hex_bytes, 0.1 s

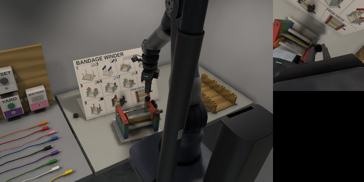R 81 689 966, 0 100 0, 30 0 95, 24. Base. Camera 851, 2 59 81, 100 -4 0

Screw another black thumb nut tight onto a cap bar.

8627B47FB80B81560DFE0800800800
